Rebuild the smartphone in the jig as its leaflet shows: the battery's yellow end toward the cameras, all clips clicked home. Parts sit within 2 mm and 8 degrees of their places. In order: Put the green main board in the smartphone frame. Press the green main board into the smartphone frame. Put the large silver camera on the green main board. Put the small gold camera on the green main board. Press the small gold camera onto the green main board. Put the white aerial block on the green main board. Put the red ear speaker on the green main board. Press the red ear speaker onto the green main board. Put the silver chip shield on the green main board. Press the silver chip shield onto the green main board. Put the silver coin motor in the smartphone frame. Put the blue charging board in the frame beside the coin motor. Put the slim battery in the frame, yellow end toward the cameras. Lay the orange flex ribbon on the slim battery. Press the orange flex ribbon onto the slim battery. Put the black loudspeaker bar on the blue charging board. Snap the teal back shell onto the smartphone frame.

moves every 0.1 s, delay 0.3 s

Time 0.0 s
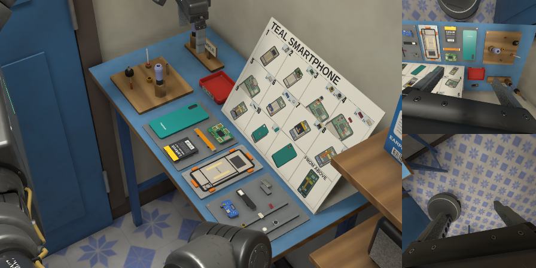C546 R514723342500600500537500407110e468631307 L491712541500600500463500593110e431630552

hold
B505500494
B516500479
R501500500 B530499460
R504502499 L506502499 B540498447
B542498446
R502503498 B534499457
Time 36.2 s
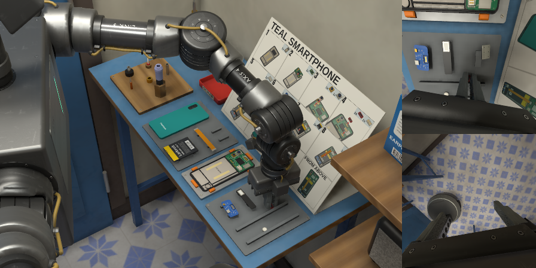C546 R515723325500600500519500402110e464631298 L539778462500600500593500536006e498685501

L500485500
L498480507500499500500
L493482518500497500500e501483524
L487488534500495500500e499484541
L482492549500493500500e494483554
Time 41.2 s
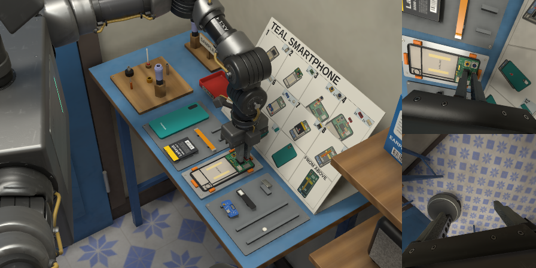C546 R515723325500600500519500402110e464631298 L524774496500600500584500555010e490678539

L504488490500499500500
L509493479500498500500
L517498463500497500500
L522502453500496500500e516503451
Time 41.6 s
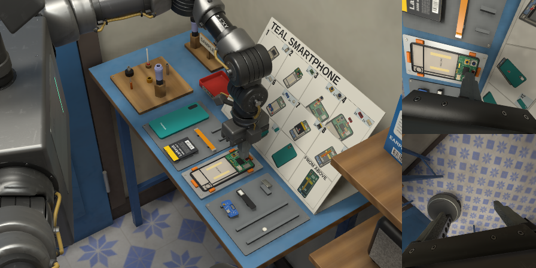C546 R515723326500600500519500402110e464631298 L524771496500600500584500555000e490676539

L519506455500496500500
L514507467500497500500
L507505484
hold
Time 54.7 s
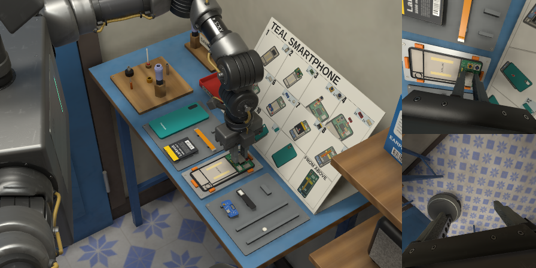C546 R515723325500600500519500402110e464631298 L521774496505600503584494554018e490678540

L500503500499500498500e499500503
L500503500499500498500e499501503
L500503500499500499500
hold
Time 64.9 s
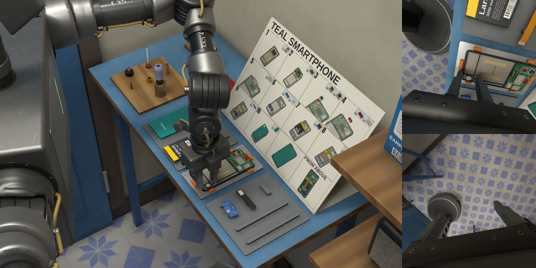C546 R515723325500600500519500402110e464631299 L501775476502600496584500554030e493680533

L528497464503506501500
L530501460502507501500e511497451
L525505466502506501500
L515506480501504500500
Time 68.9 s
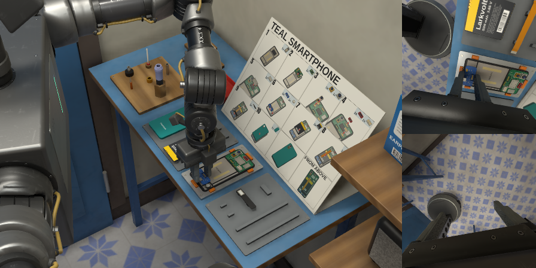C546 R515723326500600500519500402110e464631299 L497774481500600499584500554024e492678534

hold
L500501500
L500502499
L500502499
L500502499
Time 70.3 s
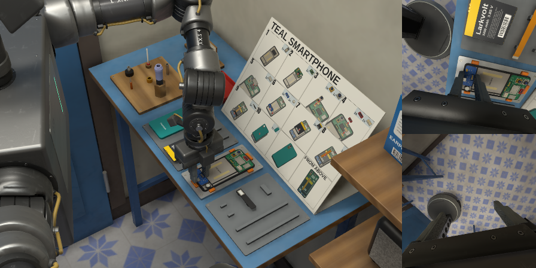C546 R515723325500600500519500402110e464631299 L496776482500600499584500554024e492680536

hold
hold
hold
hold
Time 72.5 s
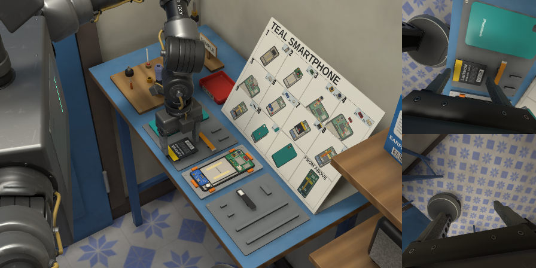C546 R515723325500600500519500402110e464631299 L483773506500600500585500553081e478676560

L500504500
L500503500
hold
hold
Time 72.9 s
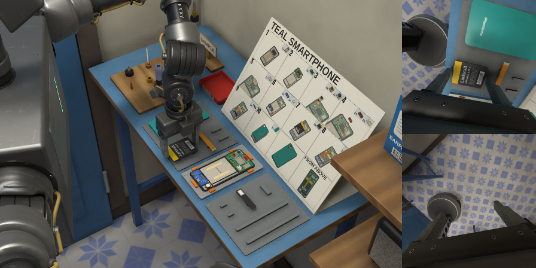C546 R515723325500600500519500402110e464631299 L484776506500600500585500553081e478679560

hold
L499500500500500500490
hold
hold
hold
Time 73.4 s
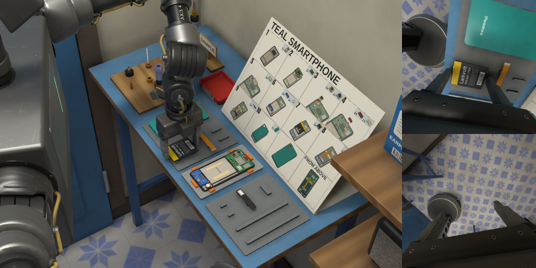C546 R515723325500600500519500402110e464631299 L484776506500600500585500553081e478679559

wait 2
L500496500
L500490500
L502487499500504500500
L504490498500512500500
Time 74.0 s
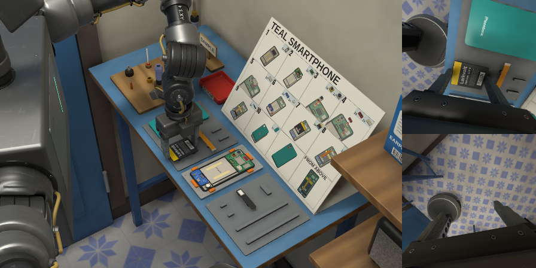C546 R515723325500600500519500402110e464631299 L483776506500600500585500553074e478679559

L506494495500523500500
L509496493500534500500e506494492
L511496492500541500500e508491488
L512496492500544500500
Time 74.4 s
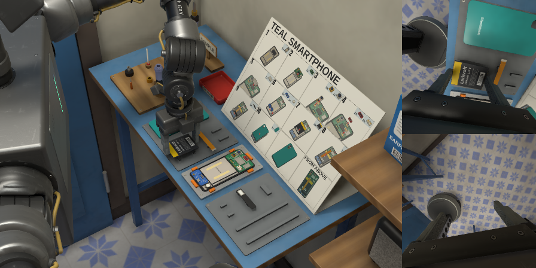C546 R515723325500600500519500402110e464631299 L484773505500600500588500547074e478676559

L512497491500546500500
L513498491500546499500
L512499491500546499500
L512499491500546499500e507495488
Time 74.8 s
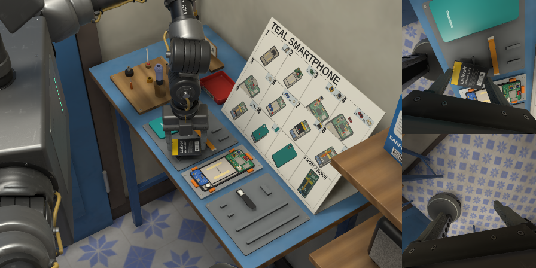C546 R515723325500600500519500402110e464631299 L488771502500600500600500497074e481674556

L512499491500545500500e507494488
L512499491500546500500e507493487
L512500491500546500500
L512501492500546500500
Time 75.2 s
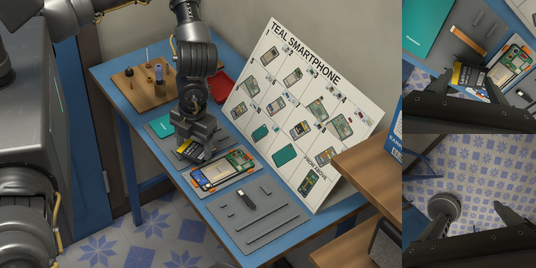C546 R515723326500600500519500402110e464631299 L493771499500600500578500438074e484673551

L512501492500545500500
L512501491500546500500
L512502491500546499500
L512503491500546499500e506494487
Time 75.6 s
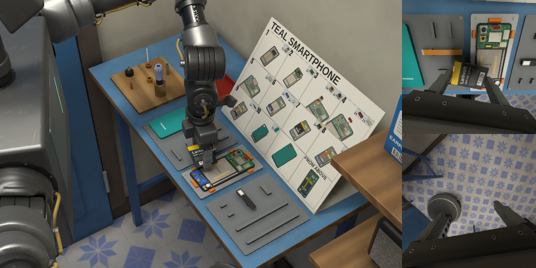C546 R515723325500600500519500402110e464631299 L498771495500600500526500403074e487671547

L512503491500545500500
L512503491500545500500
L510504492500540500500
L508505494500531500500
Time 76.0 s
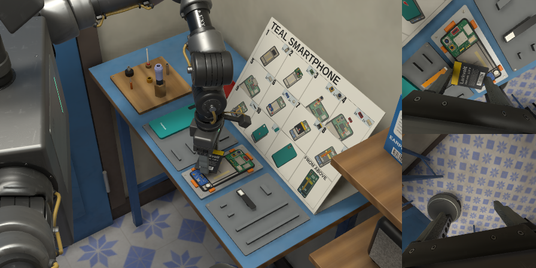C546 R515723325500600500519500402110e464631299 L503772492501600500464500407074e489670541

L505504497500519500500
L502502499499509500500
L500500500
hold
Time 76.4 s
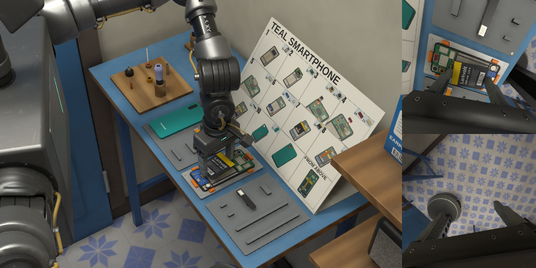C546 R515723325500600500519500402110e464631299 L507773489500600500421501439074e491669536

hold
L500501500501500501500
L499502500502501501500
L499504500
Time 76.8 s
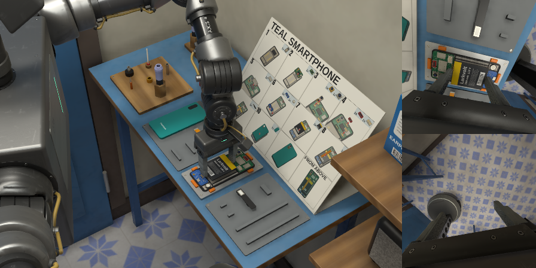C546 R515723326500600500519500402110e464631299 L508774488500600499416500446074e491669536

L500505500
L500505500
hold
L500501500
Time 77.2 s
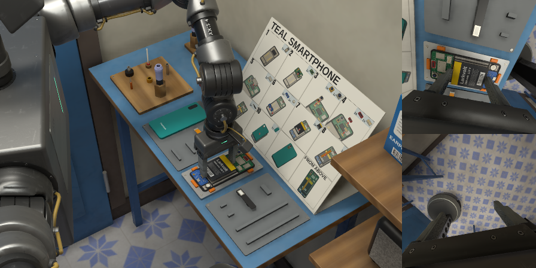C546 R515723325500600500519500402110e464631299 L507775488499600501416500446074e492669535

hold
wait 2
L500500500500500501510
L500500500500500501504
L500497500
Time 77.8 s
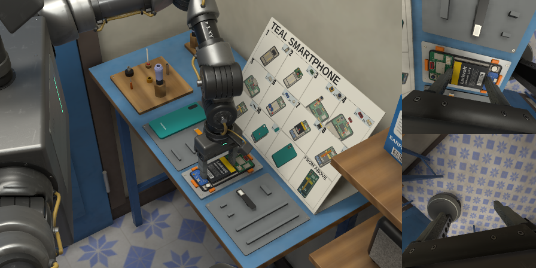C546 R515723325500600500519500402110e464631299 L507776488500600501416500446074e492671535

L500491501
L499487505
L496487513
L492491525e489489523
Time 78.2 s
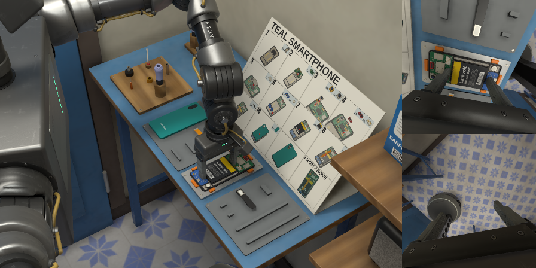C546 R515723325500600500519500402110e464631299 L507776488499600501416499446078e492671534

L489494537500500499500e484490532
L486499545499500499500e479494539
L485502547e474505546
L487506542e474513544
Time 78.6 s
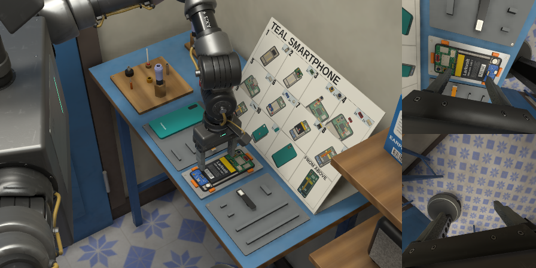C546 R515723325500600500519500402110e464631299 L506771493499600501416500446078e490666539

L490509532e480516531
L494508520e488507518
L497505509
hold
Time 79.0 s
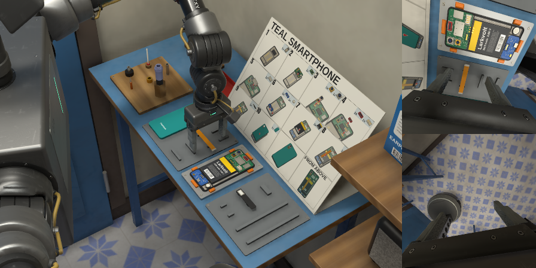C546 R515723326500600500519500402110e464631299 L501772510500600500416500446078e480667556

hold
hold
L500501500500499500460
L500502500500499500460
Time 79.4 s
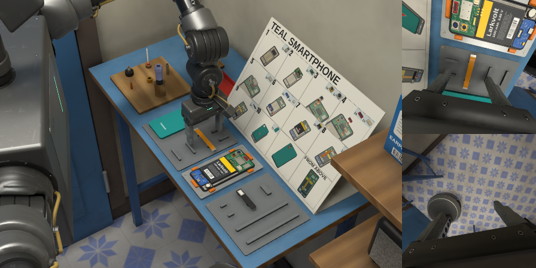C546 R515723325500600500519500402110e464631299 L499774516500600500416500446078e477669561

L500503500500500500460
L500504500500500500460
L500504500500500500460
L500504500500500500471
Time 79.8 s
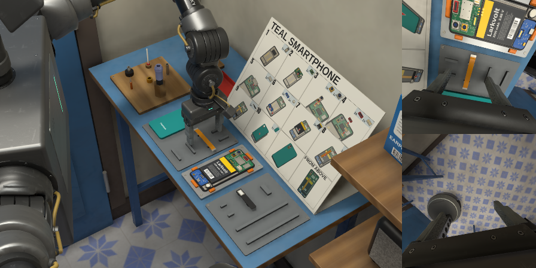C546 R515723326500600500519500402110e464631299 L499774516500600500416500446076e477670560

L500504500
L500505500
L500504500
hold
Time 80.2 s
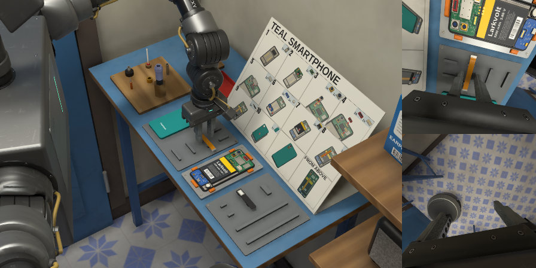C546 R515723325500600500519500402110e464631299 L499776516500600500416500446019e477671560

L500501500
hold
hold
hold
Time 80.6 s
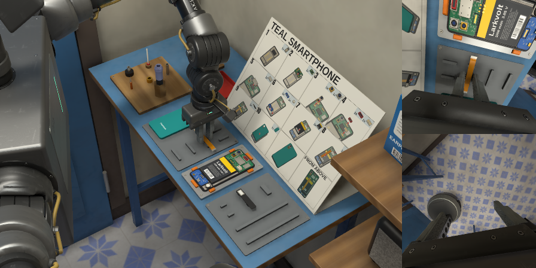C546 R515723325500600500519500402110e464631299 L499777516500600500416500446018e478672560

L500500500500500500482
hold
hold
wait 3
L500495500
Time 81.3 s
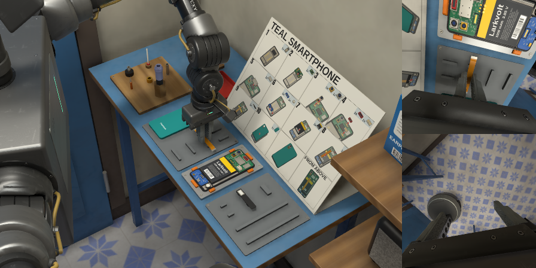C546 R515723325500600500519500402110e464631299 L499777516500600500416500446011e478672560

L500488500
L501485497500496499500
L502488493500488500500
L503493486500476500500
L506494479500465500500
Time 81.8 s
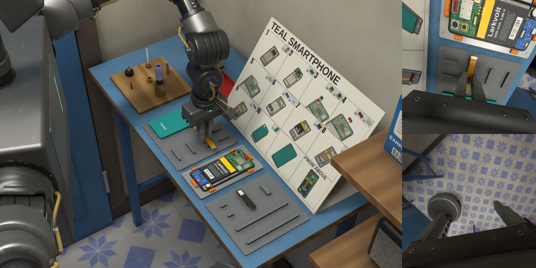C546 R515723326500600500519500402110e464631299 L499774516500600500416500446011e477671560

L507496474500458500500
L508497473500454500500e514504480
L508500473500454500500e514506479
L508501473500453500500e514506478
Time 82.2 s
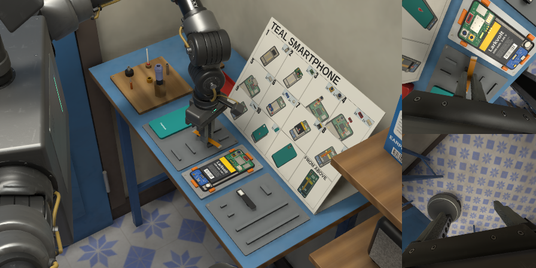C546 R515723326500600500519500402110e464631299 L501771509500600500441500419011e479670558

L508503472500453500500e514509477
L508505473500455500500e513510478
L507506476500460499500
L505506482500469499500
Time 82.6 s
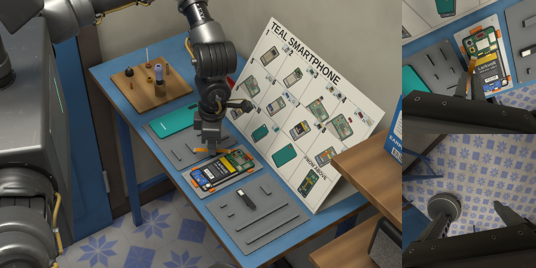C546 R515723325500600500519500402110e464631299 L504771498500600500502500400011e485672549

L503506489500480500500
L501503495500491500500
hold
hold
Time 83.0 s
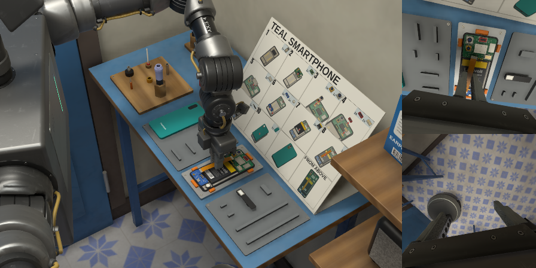C546 R515723325500600500519500402110e464631298 L507774490500600500550500413011e490676541

hold
L500501500499499501500
L500503501499499502500
L500504501499500502500
L500503501
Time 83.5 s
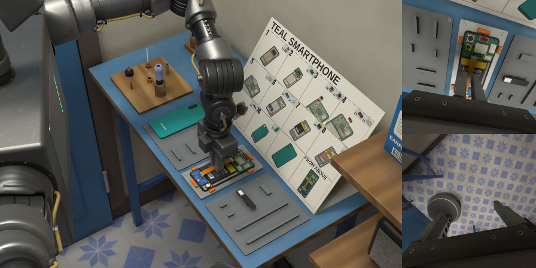C546 R515723325500600500519500402110e464631298 L507774489500600500554500416011e490677540

L500502500499500501500
hold
L500501500
hold
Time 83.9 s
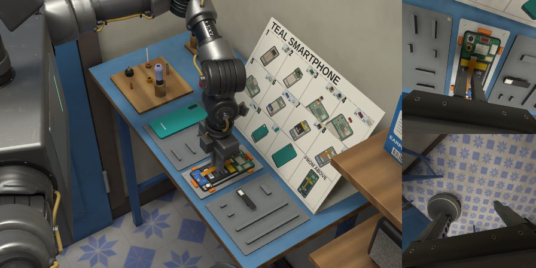C546 R515723326500600500519500402110e464631298 L507775489498600499554500416011e490678540

hold
L500500500500500500510
L500500500500500500504
hold
hold
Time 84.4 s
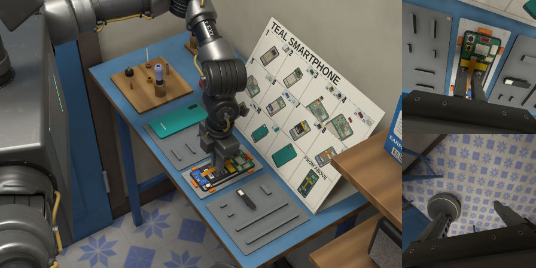C546 R515723325500600500519500402110e464631298 L507776489498600498554500416011e490679541

hold
hold
hold
hold
hold
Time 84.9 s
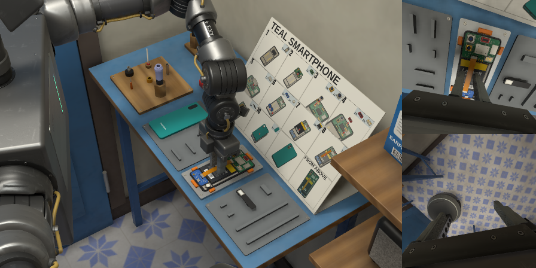C546 R515723325500600500519500402110e464631298 L507776489498600498554500416021e490679541

L499497500
L500494499
L503494495501500498500
L505498491502500497500
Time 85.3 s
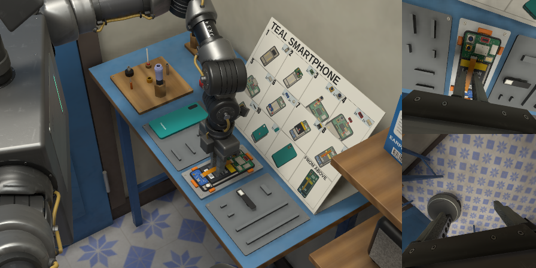C546 R515723325500600500519500402110e464631298 L507776489497600498554500416015e490679541

L505502492
L502504496
L501506500
L500507501
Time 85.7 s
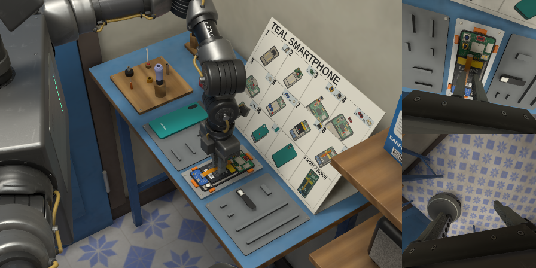C546 R515723326500600500519500402110e464631298 L508774487500600500554500416015e491678539

L500508501
L500509501
L500510501
L500508501
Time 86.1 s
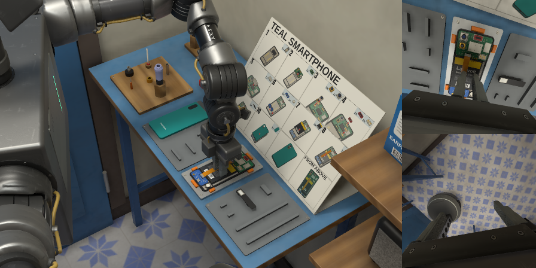C546 R515723325500600500519500402110e464631298 L509775486500600500554500416015e491679537

L500502501
L500495501
L500494501
hold
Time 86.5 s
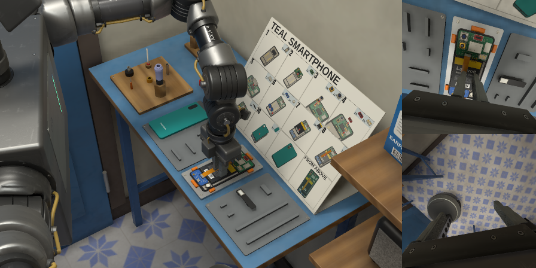C546 R515723325500600500519500402110e464631298 L509776486500600501554501416015e491679537

hold
hold
L500500500
L500497500500500500540
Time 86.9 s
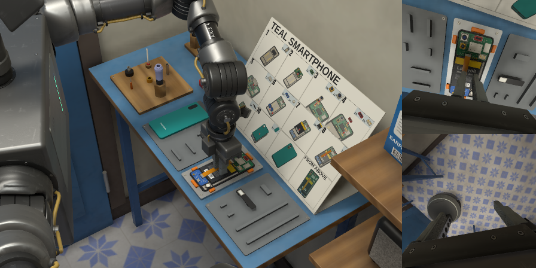C546 R515723325500600500519500402110e464631298 L509774486500600500554500416015e491678538

L500491500500500500540
L504488495500500500540
L510490485500500500540
L520495470500500500536
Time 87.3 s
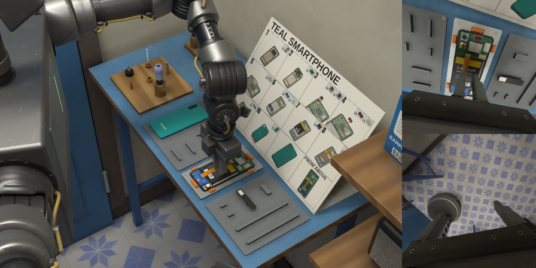C546 R515723326500600500519500402110e464631298 L509773486500600500554500416015e491678538

L531500456e515499451
L533505453
L528508461
L517507476
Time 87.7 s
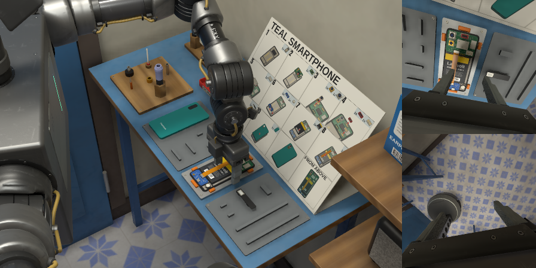C546 R515723326500600500519500402110e464631298 L514770479500600500554500416071e493676532

L507504491
L502501499
hold
hold
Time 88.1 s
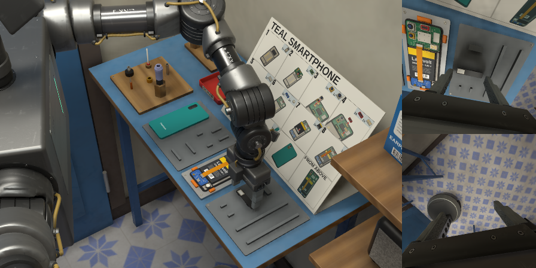C546 R515723325500600500519500402110e464631299 L524773465500600500554501416072e498677514

L500505500
L499509500
L499509500
L500506500
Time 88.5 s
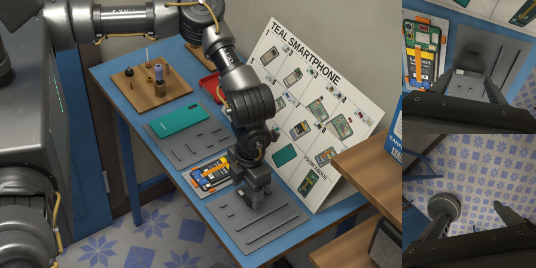C546 R515723325500600500519500402110e464631299 L524773465500600500554500416072e498678513

L500504500
L500503500
hold
hold
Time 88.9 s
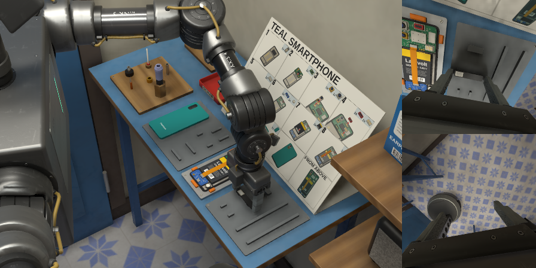C546 R515723326500600500519500402110e464631299 L524776465500600500554500416072e498680513

hold
L500500500500500500460
L500500500500500500460
L499500500500500500460
L499500500500500500490
L500496501500500500490
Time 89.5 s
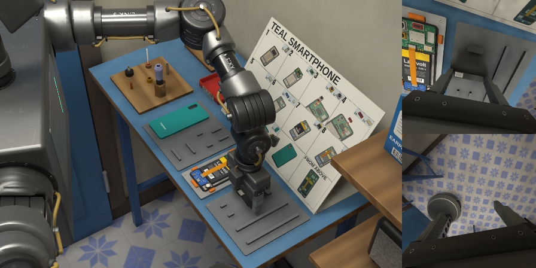C546 R515723325500600500519500402110e464631299 L524777465500600500554500416072e498680513

L500490501500500500490
L496486503
L487487507
L476490514
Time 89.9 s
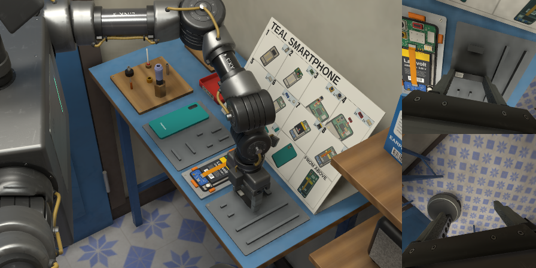C546 R515723325500600500519500402110e464631299 L524776465500600500554500416065e498680513

L465493522
L458498526
L455504528e491500535
L459509525
